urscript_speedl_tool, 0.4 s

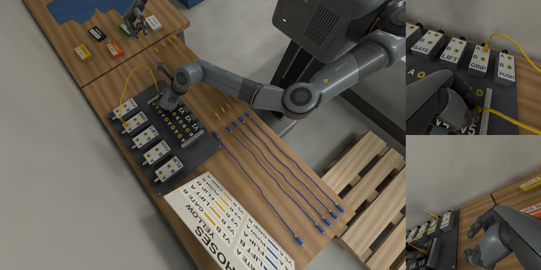R -300 602 692, 39 48 -79, -92 23 -32, 10, tips 17 28 124, 25 65 125, 6 43 75, -13 40 67. L -208 686 420, -44 70 56, 35 -43 83, 0, tips 11 -36 123, 24 -55 125, 6 -45 63, -14 -43 57. Base. Camera 754, -4 94 34, 100 5 0

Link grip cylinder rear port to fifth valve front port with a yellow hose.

speedl(in_tool([0.000, 0.000, 0.000, 0.00, 0.00, 0.00]), a=5) # right
rq_move(228) # right
set_thumb([0.000, 0.000, 0.000]) # right
set_index([0.000, 0.000, 0.000]) # right
set_middle([0.000, 0.000, 0.000]) # right
set_ring([0.000, 0.000, 0.000]) # right
speedl(in_tool([0.005, 0.004, -0.006, 0.00, -0.01, -0.01]), a=5) # left
rq_move(255) # left
set_thumb([-0.019, 0.057, 0.018]) # left
set_index([0.003, -0.054, 0.023]) # left
set_middle([0.000, 0.000, 0.000]) # left
set_ring([0.000, 0.000, 0.000]) # left
set_base([0.000, 0.000, 0.000])
